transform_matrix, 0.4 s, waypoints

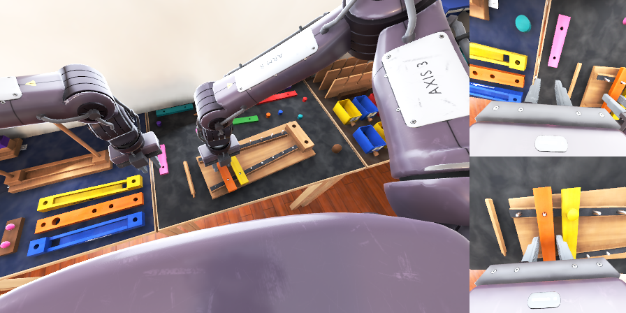R 407 -22 807, 0 0 -100, 23 -97 0, 35. L 415 190 862, 0 0 -100, 23 -97 0, 30. Base. Camera 121 -11 1364, 48 -9 -87, -19 -98 0
right matrix: 0.972 0.233 0.002 0.407 0.233 -0.972 -0.003 -0.022 0.002 0.004 -1.000 0.807; gripper: 0.035
left matrix: 0.972 0.235 0.000 0.415 0.235 -0.972 0.001 0.190 0.000 -0.001 -1.000 0.862; gripper: 0.030
base: 0.000 0.000 0.000

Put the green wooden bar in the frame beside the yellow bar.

right matrix: 0.973 0.233 0.003 0.407 0.233 -0.973 -0.003 -0.022 0.002 0.004 -1.000 0.821; gripper: 0.037
